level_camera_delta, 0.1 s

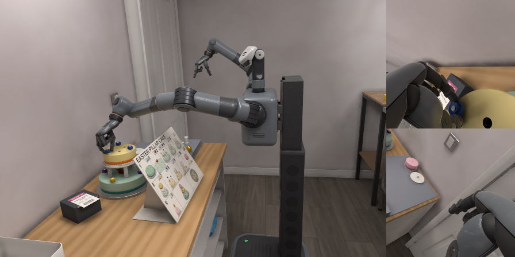R 43 236 2082, 1 100 0, -98 1 -18, 71, tips 17 -13 122, 29 104 124, 6 43 75, -13 40 66. L -435 456 1284, 8 98 -19, 78 5 62, 9, tips 16 -29 123, 25 -64 124, 6 -45 64, -14 -43 56. Base. Camera 671, -2 29 96, 100 8 0

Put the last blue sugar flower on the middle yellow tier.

R500500500500500500499t500501500i501501500m500500500r500500500 L500502500500500500491t502492498i500507498m500500500r500500500 B500500500
